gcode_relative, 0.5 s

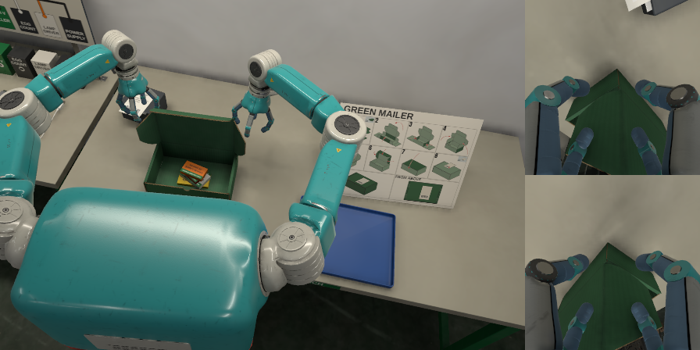R 534 -155 1047, -10 13 -99, -98 17 12, 66, tips 0 -40 123, 40 0 123, 0 40 123, -40 0 123. L 552 176 1047, -10 -12 -99, 99 5 -11, 66, tips 0 39 123, 39 0 123, 0 -40 123, -39 0 123. Base. Camera -297 -189 1983, 57 -1 -82, 7 -100 6

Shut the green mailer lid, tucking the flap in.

T1 G91 G1 X-15.2 Y29.8 Z-1.9 A2.0 B-1.8 C0.0 S66.3
T2 G91 G1 X-19.0 Y-27.0 Z-1.3 A-2.3 B-1.8 C0.0 S66.1
